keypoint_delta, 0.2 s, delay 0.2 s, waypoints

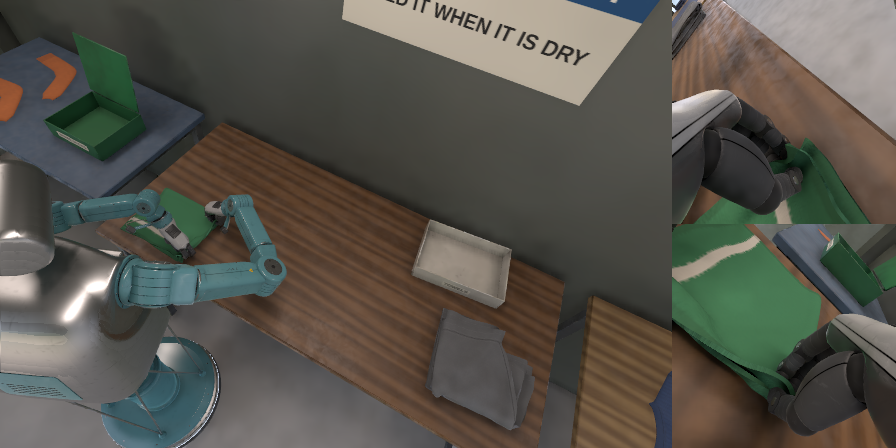R -335 1150 787, -8 100 5, -85 -10 51, 1, tips 16 45 119, 20 59 123, 5 61 122. L -431 1151 650, -4 100 3, -86 -5 51, 4, tips 16 -41 120, 20 -59 122, 4 -61 122. Base. Camera 1166, 8 81 57, 100 -10 0

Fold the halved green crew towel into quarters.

R500502501486499508494499503t502517494i500483495m500491498 L497500503498500499490501504t503477490i499519494m500510498 B500500500
